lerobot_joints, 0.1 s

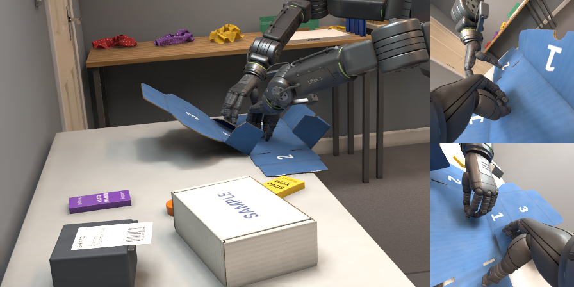R joints 102 39 -120 94 81 -23 23, 595 -100 838, 10 9 -99, 74 66 14, 81, tips 13 -11 103, 18 89 104, 3 89 105, -10 90 102, -23 88 86. L joints 92 30 -111 86 123 -26 -45, 560 6 817, 13 -17 -98, -20 96 -19, 5, tips 13 -31 104, 18 -49 106, 3 -49 105, -11 -49 103, -23 -52 92. Torso joints 613. Base. Camera 830 1513 1270, -9 -95 -29, -99 11 -7
{"right_j1.pos": 101.7, "right_j2.pos": 38.8, "right_j3.pos": -120.2, "right_j4.pos": 94.3, "right_j5.pos": 80.6, "right_j6.pos": -23.1, "right_j7.pos": 23.0, "right_grip.pos": 100, "right_thumb_x.pos": 13.0, "right_thumb_y.pos": -10.8, "right_thumb_z.pos": 103.0, "right_index_x.pos": 18.1, "right_index_y.pos": 89.2, "right_index_z.pos": 103.6, "right_middle_x.pos": 3.3, "right_middle_y.pos": 89.2, "right_middle_z.pos": 105.0, "right_ring_x.pos": -10.4, "right_ring_y.pos": 90.2, "right_ring_z.pos": 102.3, "right_little_x.pos": -23.5, "right_little_y.pos": 87.7, "right_little_z.pos": 85.9, "left_j1.pos": 91.8, "left_j2.pos": 29.9, "left_j3.pos": -111.3, "left_j4.pos": 86.3, "left_j5.pos": 122.6, "left_j6.pos": -25.6, "left_j7.pos": -45.5, "left_grip.pos": 7, "left_thumb_x.pos": 13.0, "left_thumb_y.pos": -30.8, "left_thumb_z.pos": 104.3, "left_index_x.pos": 17.5, "left_index_y.pos": -48.6, "left_index_z.pos": 105.6, "left_middle_x.pos": 3.1, "left_middle_y.pos": -48.9, "left_middle_z.pos": 105.4, "left_ring_x.pos": -10.5, "left_ring_y.pos": -49.5, "left_ring_z.pos": 102.6, "left_little_x.pos": -23.1, "left_little_y.pos": -51.7, "left_little_z.pos": 92.1, "t1.pos": 613.1, "forward.pos": 0.0, "left.pos": 0.0, "turn_left.pos": 0.0}

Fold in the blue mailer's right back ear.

{"right_j1.pos": 99.7, "right_j2.pos": 45.8, "right_j3.pos": -114.7, "right_j4.pos": 93.8, "right_j5.pos": 102.4, "right_j6.pos": -27.3, "right_j7.pos": -8.7, "right_grip.pos": 100, "right_thumb_x.pos": 12.7, "right_thumb_y.pos": -10.4, "right_thumb_z.pos": 103.3, "right_index_x.pos": 17.8, "right_index_y.pos": 89.0, "right_index_z.pos": 103.4, "right_middle_x.pos": 3.2, "right_middle_y.pos": 90.5, "right_middle_z.pos": 105.0, "right_ring_x.pos": -10.4, "right_ring_y.pos": 90.4, "right_ring_z.pos": 102.2, "right_little_x.pos": -23.5, "right_little_y.pos": 87.4, "right_little_z.pos": 86.1, "left_j1.pos": 89.9, "left_j2.pos": 29.7, "left_j3.pos": -110.9, "left_j4.pos": 85.3, "left_j5.pos": 122.9, "left_j6.pos": -25.4, "left_j7.pos": -46.9, "left_grip.pos": 29, "left_thumb_x.pos": 19.6, "left_thumb_y.pos": -12.9, "left_thumb_z.pos": 107.2, "left_index_x.pos": 17.5, "left_index_y.pos": -48.8, "left_index_z.pos": 105.7, "left_middle_x.pos": 3.2, "left_middle_y.pos": -49.3, "left_middle_z.pos": 105.8, "left_ring_x.pos": -10.5, "left_ring_y.pos": -50.1, "left_ring_z.pos": 102.6, "left_little_x.pos": -23.0, "left_little_y.pos": -51.6, "left_little_z.pos": 92.1, "t1.pos": 611.9, "forward.pos": 0.2, "left.pos": 0.0, "turn_left.pos": 0.0}
